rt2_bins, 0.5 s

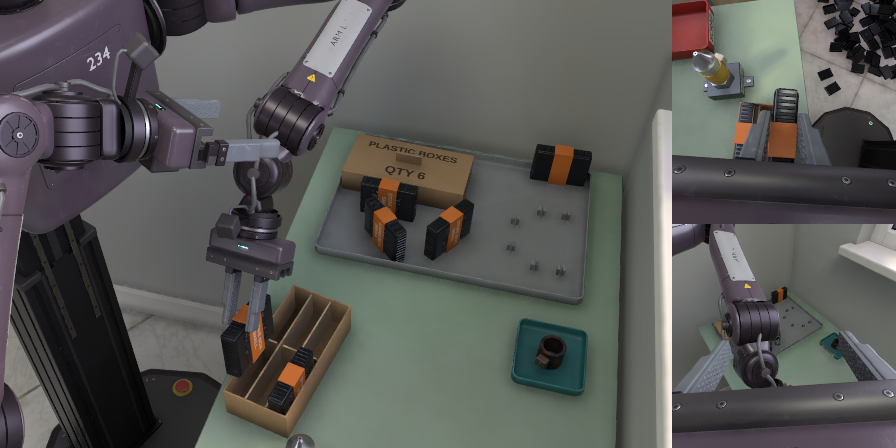R 327 63 478, 29 86 -42, 96 -26 13, 110. L 339 14 181, 19 -56 -81, -98 -18 -10, 27. Base. Camera 832 -454 1052, -40 57 -72, 82 58 0

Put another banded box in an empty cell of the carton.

0 128 128 128 128 128 128 0 127 128 104 128 128 128 201 128 128 128
